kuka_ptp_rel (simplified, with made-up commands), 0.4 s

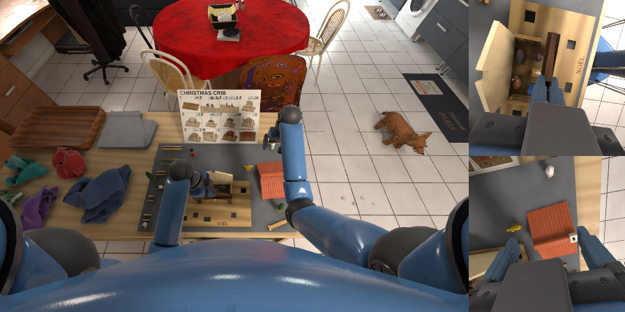R joints -4 18 97 0 -109 4, 553 -186 210, 10 0 -99, 0 -100 0, 94. L joints -10 -11 121 20 -106 -74, 353 94 164, -1 -33 -94, -100 1 0, 7. Torso joints 801. Base. Head 0 60. Camera 97 0 910, 50 0 -87, 0 -100 0

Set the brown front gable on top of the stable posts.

R: PTP_REL {A1 -0.01, A2 0.08, A3 -0.14, A4 -0.01, A5 0.03, A6 0.01}
L: PTP_REL {A1 0.00, A2 -0.10, A3 -0.66, A4 -0.06, A5 0.69, A6 -0.25}
L: GRIP(0.0)
